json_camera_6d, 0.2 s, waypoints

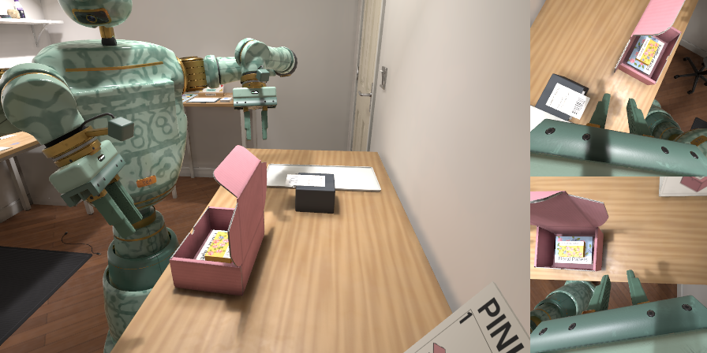R -212 71 507, 41 83 39, 7 40 -91, 30. L -22 -107 849, 5 100 2, -100 5 -6, 30. Base. Camera 474, -3 -92 -40
{"right": {"position": [-0.212, 0.071, 0.507], "rotation": [0.911, -0.399, -0.101, 0.073, 0.397, -0.915], "gripper": 0.030}, "left": {"position": [-0.022, -0.107, 0.849], "rotation": [0.062, 0.012, -0.998, -0.997, 0.054, -0.061], "gripper": 0.030}, "base": [0.000, 0.000, 0.000]}

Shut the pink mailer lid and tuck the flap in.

{"right": {"position": [-0.214, 0.072, 0.505], "rotation": [0.911, -0.400, -0.103, 0.072, 0.399, -0.914], "gripper": 0.030}, "left": {"position": [-0.024, -0.107, 0.848], "rotation": [0.061, 0.014, -0.998, -0.997, 0.056, -0.061], "gripper": 0.030}, "base": [0.000, -0.026, 0.049]}
